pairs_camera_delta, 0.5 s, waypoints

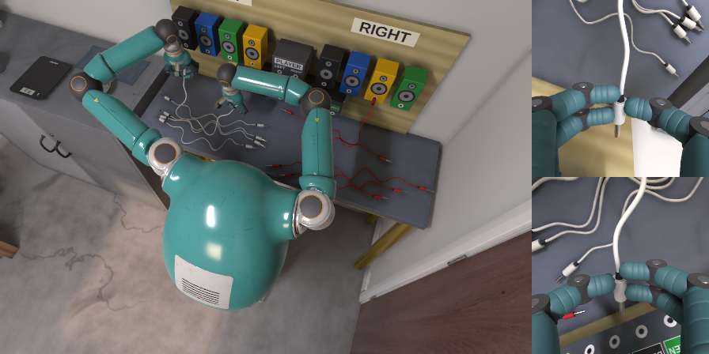R -115 -272 1280, 3 24 97, -72 -67 19, 5, tips 0 -13 129, 12 7 131, -12 11 131. L -304 -381 1231, 0 28 96, -100 5 -2, 5, tips 0 11 129, 12 -8 130, -12 -12 131. Base. Camera 1978, 1 -46 -89

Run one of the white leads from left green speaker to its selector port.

R: position x=-17 y=-28 z=+11 rotation rx=+1.2 ry=-12.2 rz=-19.2 grip=-5 thumb thumb_x=+0 thumb_y=+10 thumb_z=-6 index index_x=+0 index_y=-8 index_z=-5 middle middle_x=+0 middle_y=-9 middle_z=-5 | L: position x=+47 y=+15 z=-54 rotation rx=-0.2 ry=+10.3 rz=+22.2 grip=-5 thumb thumb_x=+0 thumb_y=-10 thumb_z=-6 index index_x=+0 index_y=+8 index_z=-5 middle middle_x=+0 middle_y=+9 middle_z=-5 | base forward=+0 left=+0 turn_left=+0.0
